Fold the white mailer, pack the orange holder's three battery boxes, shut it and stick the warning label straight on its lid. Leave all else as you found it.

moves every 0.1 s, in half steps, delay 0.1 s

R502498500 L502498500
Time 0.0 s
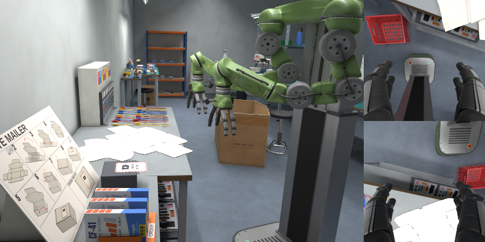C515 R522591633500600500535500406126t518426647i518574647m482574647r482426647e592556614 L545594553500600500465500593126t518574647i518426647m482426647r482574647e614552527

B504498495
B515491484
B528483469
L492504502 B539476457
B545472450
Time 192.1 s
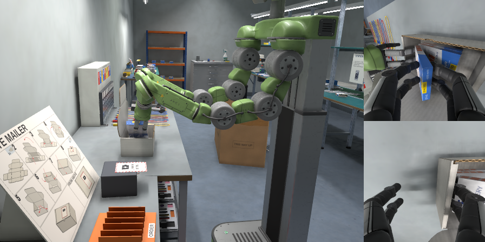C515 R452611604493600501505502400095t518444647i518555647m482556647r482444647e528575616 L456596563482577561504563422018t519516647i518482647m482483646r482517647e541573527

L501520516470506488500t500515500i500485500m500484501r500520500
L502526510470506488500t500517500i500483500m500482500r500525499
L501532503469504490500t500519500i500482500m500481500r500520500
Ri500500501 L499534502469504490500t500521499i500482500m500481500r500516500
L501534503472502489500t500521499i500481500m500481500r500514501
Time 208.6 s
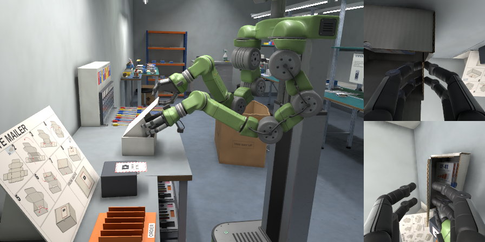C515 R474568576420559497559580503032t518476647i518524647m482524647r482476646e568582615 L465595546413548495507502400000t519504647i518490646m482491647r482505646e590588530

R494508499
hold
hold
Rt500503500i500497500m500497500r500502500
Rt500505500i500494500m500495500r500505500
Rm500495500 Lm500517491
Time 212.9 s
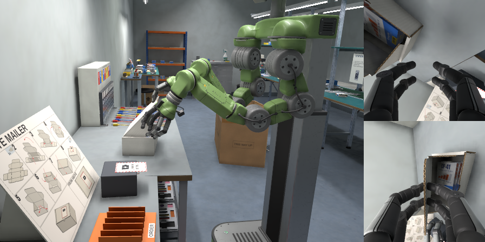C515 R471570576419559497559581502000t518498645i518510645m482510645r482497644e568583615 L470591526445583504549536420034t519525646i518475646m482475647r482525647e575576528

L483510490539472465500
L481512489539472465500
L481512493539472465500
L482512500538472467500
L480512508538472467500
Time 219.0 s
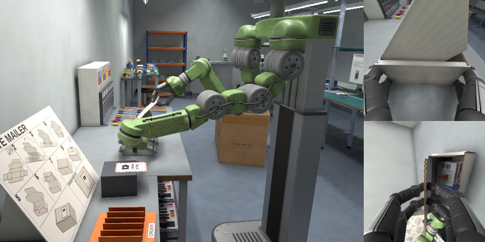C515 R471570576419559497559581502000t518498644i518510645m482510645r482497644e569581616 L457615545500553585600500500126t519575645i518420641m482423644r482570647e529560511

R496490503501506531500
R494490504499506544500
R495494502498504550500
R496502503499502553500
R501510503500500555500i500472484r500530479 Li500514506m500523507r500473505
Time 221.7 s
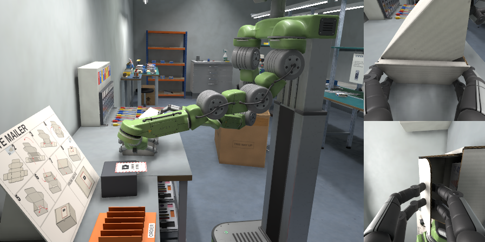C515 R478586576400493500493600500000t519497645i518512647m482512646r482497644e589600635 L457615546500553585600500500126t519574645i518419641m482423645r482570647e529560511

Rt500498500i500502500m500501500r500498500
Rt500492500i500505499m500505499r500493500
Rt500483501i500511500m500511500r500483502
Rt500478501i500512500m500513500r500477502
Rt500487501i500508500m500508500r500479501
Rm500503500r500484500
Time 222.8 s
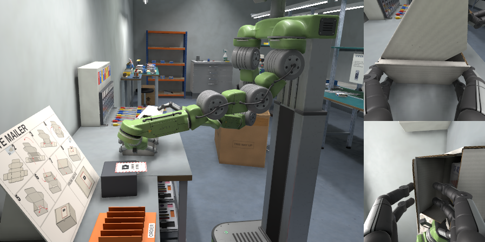C515 R477587576400493500493600500035t519474647i518525646m482525646r482471647e589600635 L457615546500553585600500500126t519574645i518419641m482423645r482570647e529560511

Rr500502500
R511498501t500502499
R522498500
R539498501
R550498502
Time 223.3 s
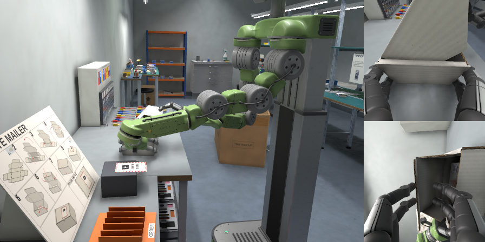C515 R479586576400493500493600500033t519476647i518525646m482525646r482475647e590600636 L457615546500553585600500500126t519575645i518420642m482423645r482570647e529560511

R544496501t500499500
R529498500 Li500511505r500472505
R513498500
R506500501
hold
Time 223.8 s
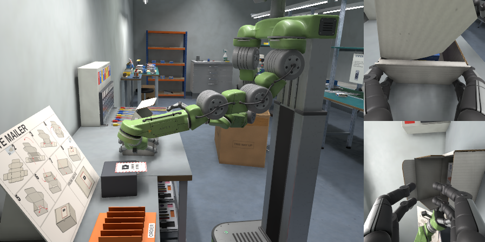C515 R488586576400493500493600500034t519475646i518525646m482525646r482475647e591599641 L457615546500553585600500500126t519575645i518419641m482423645r482570647e529560511

hold
R501492498493504497500t500497500i500503500m500503500r500497500
R502482496485508490500t500491500i500509500m500509500r500491500
R500468496472516484500t500486500i500514500m500514500r500486500
R500456496462520478500t500483500i500517500m500517500r500483500
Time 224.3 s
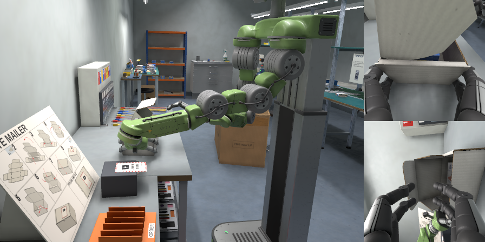C515 R488585576400496503496600495040t519472646i518528646m482528646r482472647e590599639 L457615546500553585600500500126t519575645i518419641m482423645r482570647e529560511

R502452492457522473500t500482500i500518500m500519500r500482500
R502450492456524472500t500482500i500519500m500519500r500481500
R501450494454524471500t500483500i500519500m500519500r500481500
R498450495454524471500t500485500i500515500m500515500r500485500
R497450496456526472500
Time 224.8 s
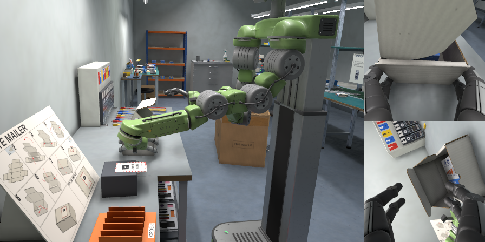C515 R488573575405523519513589457094t519445647i518555647m482555647r482445647e580597622 L457615546500553585600500500126t519575645i518419641m482423645r482570647e529560511

R493452497456526472500
R486456498454524471500
R477460498453524473500t500501500
R464466496453524473500t500501500
R455472496456524472500
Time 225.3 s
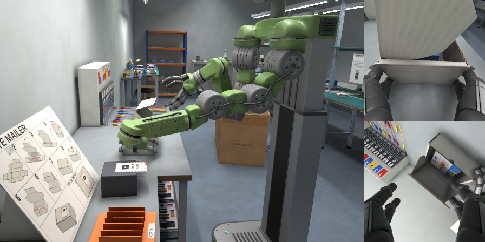C515 R485563574420555523518559421112t519435647i518563647m482563647r482437647e565584602 L457615546500553585600500500126t519575645i518419641m482423645r482570647e529560511

R445478498456524472500 Lt500495502r499471505
R436482499453524473500 Lm499526507r499471505
R434484500455522474500
R437486501458520476500
R453490502467516482500 Li499511504r499471505
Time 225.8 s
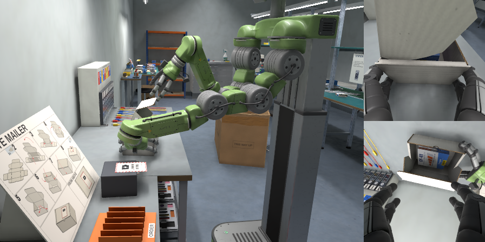C515 R470558572441580510508518402111t519436647i518563647m482563647r482437647e545567596 L457615546500553585600500500126t519575645i518419641m482424645r482570647e529560511

R471494501477512489500
R487496500487506494500
hold
hold
hold
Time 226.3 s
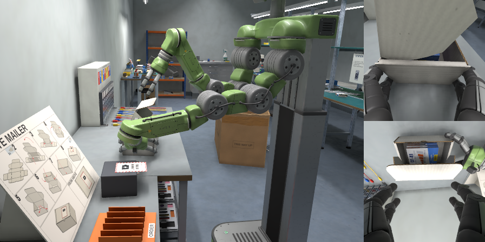C515 R462556572450587500499500400111t519436647i518563647m482563647r482437647e537559598 L457615546500553585600500500126t519575645i518420641m482424645r482570647e529560511

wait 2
R503500504
Li499509504m499525507r499470505
hold
R502500501
Li499509504m499526507r499470505
R499500502
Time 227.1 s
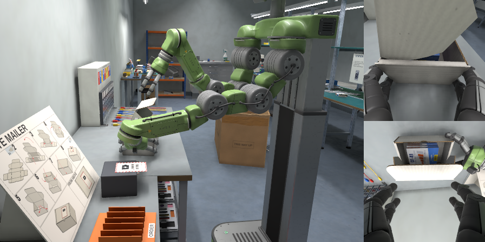C515 R463557572450587500499500400111t519436647i518563647m482563647r482437647e538560599 L457615546500553585600500500126t519575645i518420641m482423645r482570647e529560511

R492510503
R480522504
R467538504
R463550504500502500500
R480552504
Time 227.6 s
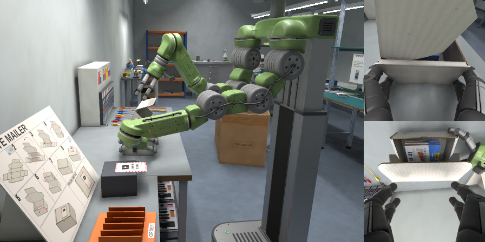C515 R457563572450587500499500400111t519436647i518563647m482563647r482437647e534564598 L457615546500553585600500500126t519575645i518420641m482423645r482570647e529560511

R501548503
R511544501 Li499509504m499527507r499470505
R511546501 Li499509504m499526507r499470505
R515548501
R520548500 Li499509504m499526507r499470505
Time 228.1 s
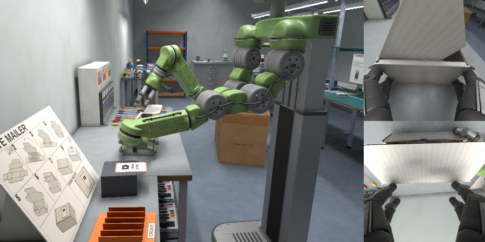C515 R457574572450586500499500400112t518435646i518564646m482563647r482437647e535574599 L457615546500553585600500500126t519575645i518419641m482423645r482569647e529560511

R523552502 Li499511505m499527507r499471505
R521554503 Lt501497501i499514506m499527507r499472505
R519552502t499503501 Li499514506m499528507r499472505
R519548502 Lt500497501i499514506m499528507r499472505
R525540503t498505501 Li499513505m499527507r499471504
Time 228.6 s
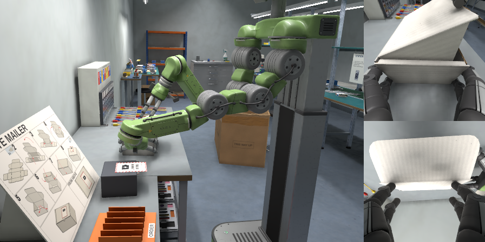C515 R464586572451587502497501400114t520433646i518564647m482563647r482437647e542582601 L457615546499553585600500501126t519574645i518418641m482423645r482569648e529560511

R530532503 Li499512505m499527507
R528518502t499504501 Li499510505m499527507r499471505
R522508500 Li499509504m499528507r499470505
R513502500t500499500 Lm499527507r499470505
Lm499527507r499470505
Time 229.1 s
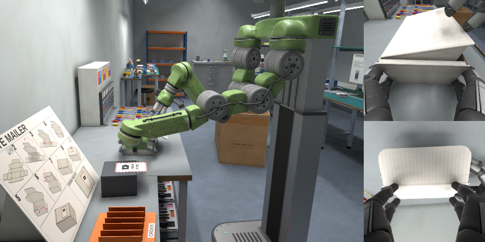C515 R470592572450587501499500400109t518439647i518564647m482563647r482437647e549588604 L457615546499553585600500501126t519574645i518419641m482423645r482570647e529560511

Rt501498500 Lm499527507r499470505
Lm499527507r499470505
R501496503 Lm499527507r499470505
R501488503 Lm499527507
R501476503501500503500 Li499510504m499527507
R498456504499498506500 Li499510504m499527507
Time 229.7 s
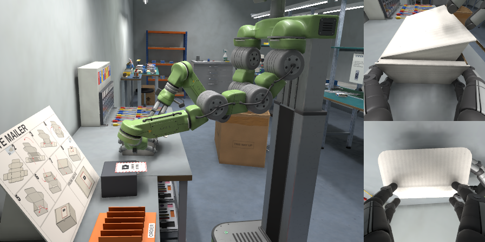C515 R470590572450587501499500400112t519437647i518564647m482563647r482437647e549588604 L457615546499553585600500501126t519574645i518420641m482423645r482570647e529560511

R498440504500498509500 Li499510504m499527507
R501430503501498512500 Li499509504m499527507
R506426501501500516500 Li499509504m499527507
R519428502499500521500 Li499509504m499528507
R530436501500500524500 Li499509504m499528507
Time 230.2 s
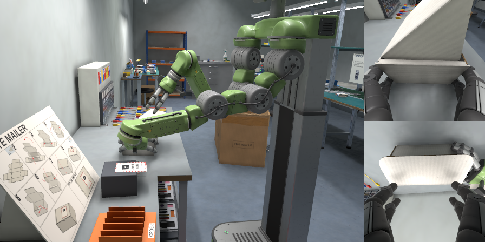C515 R470573573441580500500500400111t519437647i518564647m482563647r482437647e547582602 L457615546499553585600500501126t519574645i518420641m482423645r482570647e529560511

R532454502500500520500 Li499509504m499528507
R526470501500500513500 Li499509504m499528507
R515488501501500507500 Li499509504m499528507
Li499509504m499528507
R502500501 Li499509504m499528507
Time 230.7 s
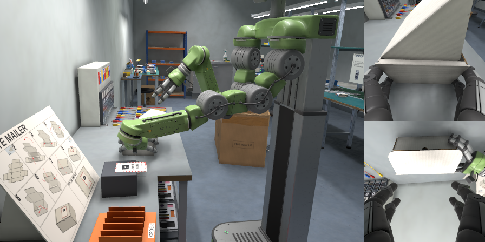C515 R475565573431572500500500400111t519437647i518564647m482563647r482437647e552583601 L457615546499553585600500501126t519574645i518420641m482423645r482570647e529560511

Li499509504m499528507
R504500502 Li499509504m499528507
R513512502 Li499509504m499528507
R524528500 Li499509504m499528507
R542550500 Li499509504m499528507
R553568501 Li499509504m499528507
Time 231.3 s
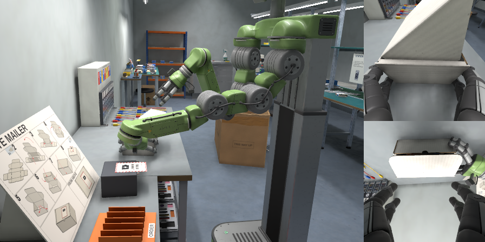C515 R478568573431572500500500400111t519437647i518564647m482563647r482437647e555585602 L457615546499553585600500501126t519574645i518420641m482423645r482570647e529560511

R548574501 Li499509504m499528507
R530570501499502502500 Li499509504m499528507
R502552501 Li499509504m499528507
R478532500500500504500 Li499509504m499528507
R468518502500500513500 Lm499528507
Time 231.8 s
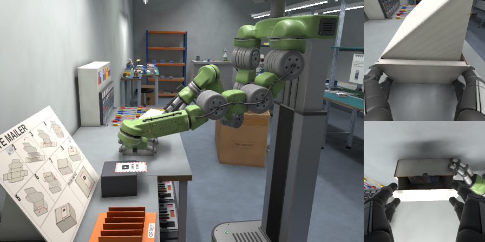C515 R486585573430571500499500400111t519437647i518564647m482563647r482437647e566597610 L457615546499553585600500501126t519574645i518420641m482423645r482569647e529560511

R472512502500500524500 Lm499528507
R481510502499500530500
R486512502501500531500
R487514500501500531500t500499499r500499499
R487516500499500530500t499499499
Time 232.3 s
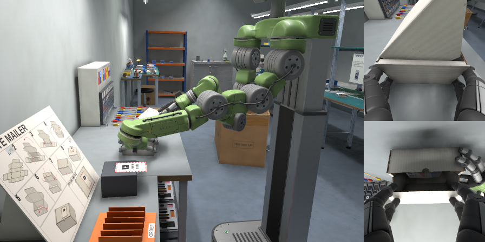C515 R479588573417555501499500400111t519437647i518564647m482564647r482436647e572603615 L457615546499553585600500501126t519574645i518420641m482423645r482569648e529560511

R486520502499500530500
R484522501501500527500
R484522501501500512500
R484520501501500494500m500501500r500500501
R486516502501500479500i500501499r500501501
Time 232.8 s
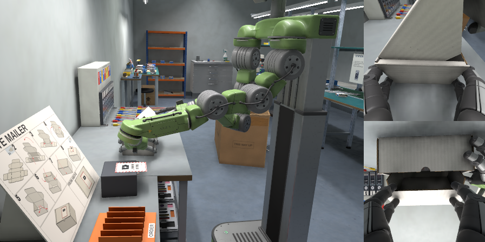C515 R475592573406535500500500400111t518436646i518563647m482564646r482435646e579606623 L457615546499553585600500501126t519574645i518419641m482423645r482569648e529560511

R490510502500502471500r500502501
R495506502500502467500
R496502500499500469500m500499500r500502501
R497500501500500476500m500498500
R497500501500500482500
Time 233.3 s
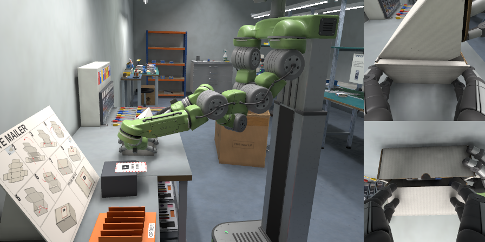C515 R473595573416555500500500400112t518436646i518564646m482565646r482435646e572604616 L457615546499553585600500501126t519574645i518419641m482423645r482569648e529560511

R499502502501500489500r500503501
Rm500498501
Rr500504501
hold
hold
R499502502501500494500
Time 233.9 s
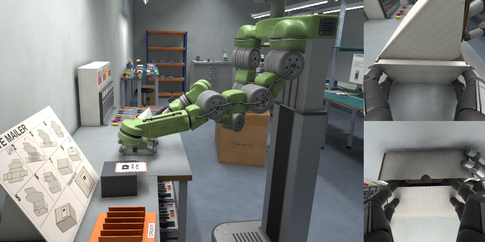C515 R473595573421561500500500400112t518436646i518564646m482565646r482435647e569602614 L457615546499553585600500501126t519574645i518419641m482423645r482569648e529560511

R499506502500500487500
R499510502500500478500
R499514502500500471500m500498501r500504500
R504520502501498474500r500504500
R510524502501498479500m500498501 Li499511504
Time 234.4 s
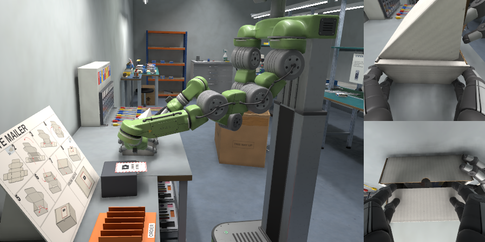C515 R473597573430571500500500400112t518436646i518564646m482564647r482437647e564600611 L457615546499553585600500501126t519574645i518419641m482423645r482569648e529560511

R513520502501500485500
R508514502500500491500m500500499r500501500
R504508502r500500501
Rr500498500 Li500509504
Rm500501500
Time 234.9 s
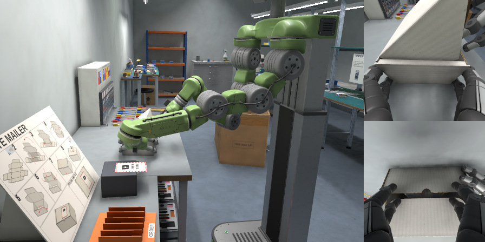C515 R475602573438578500500500400112t518436646i518564646m482563647r482439647e562599611 L457615546499553585600500501126t519574645i518420641m482423645r482569648e529560511

Rr500498500
R502498501498500499500r500498500
R501496503494498499500r500498500
R501492503487496500500r500498499
R500488504478498500500
R499484506471500501500r500498500
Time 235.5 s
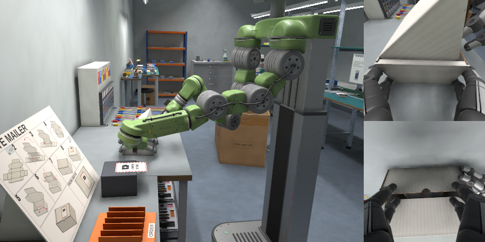C515 R476601573438579496501496400112t518436646i518564646m482564647r482437647e562600611 L457615546499553585600500501126t519574645i518420641m482423645r482569648e529560511

R499482506466504502500r500498500
R497480505466508502500
R496480505466508502500
R495482506466508502500
R497482507464510501500
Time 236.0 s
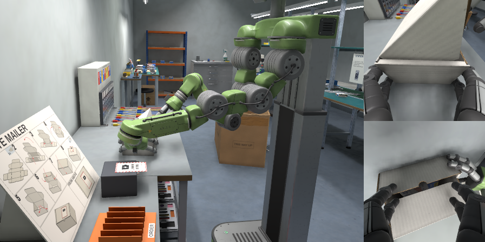C515 R475596573437574477497467406112t518436646i518564646m482564647r482435646e564602616 L457615546499553585600500501126t519574645i518420641m482423645r482569648e529560511

R496482509465510499500
R491484509468512494500r500501500
R488488507475514488500
R486494502488516483500
R486498498503516479500r500501501
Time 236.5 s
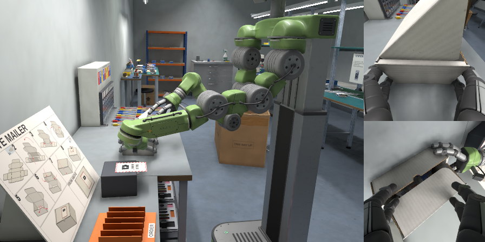C515 R473592575436568463484442420112t518436646i518564646m482564647r482435646e564603619 L457615546499553585600500501126t519574645i518420641m482423645r482569648e529560511

R492504494516506481500
R500508491523494484500r500501501
R506512492527486491500
R508512493527480495500r500503501
R506512496524482496500m500495502r500504501 Li500510505
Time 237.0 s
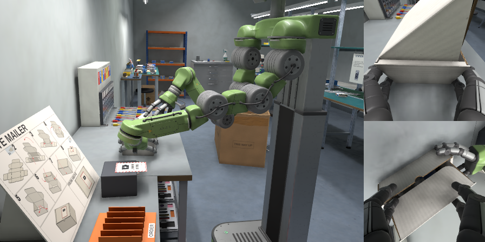C515 R471594573446580475474456414112t518436646i518564646m482568645r482433647e555597613 L457615546499553585600500501126t519574645i518420641m482423645r482569648e529560511

R505508498517488497500r500505500
R503504499509494500500m500497501
hold
Rr500504501
hold
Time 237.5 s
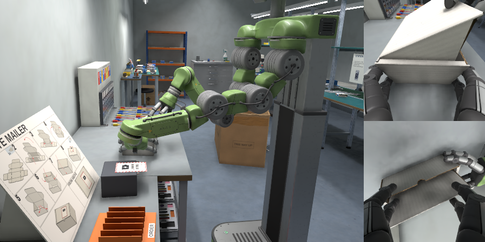C515 R472596573450584480481466408112t518436646i518564646m482563647r482435646e554596611 L457615546499553585600500501126t519574645i518419641m482423645r482569648e529560511

hold
R504502497507500499500m500499500
R508504497514502498500r500505501
R511504496521502497500
R512508494529502494500
R510506494534502494500
